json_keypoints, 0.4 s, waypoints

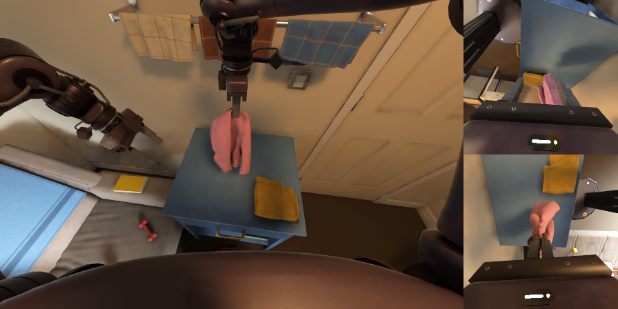R 508 -20 413, 1 -1 -100, -100 4 -1, 4. L 429 231 335, 0 -50 -86, 100 0 0, 70. Base. Camera 130 1 704, 60 -1 -80, -2 -100 0
{"right": {"points": [507.4, -18.7, 533.0, 520.3, -20.0, 413.0, 496.1, -19.1, 412.9]}, "left": {"points": [429.7, 291.2, 438.4, 474.2, 230.9, 334.4, 384.2, 231.0, 334.8]}, "base": [0.0, 0.0, 0.000]}

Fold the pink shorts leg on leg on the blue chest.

{"right": {"points": [507.0, -20.1, 532.5, 517.7, -20.5, 412.5, 497.7, -19.7, 412.4]}, "left": {"points": [429.6, 291.1, 438.5, 474.2, 230.8, 334.5, 384.2, 230.9, 334.8]}}
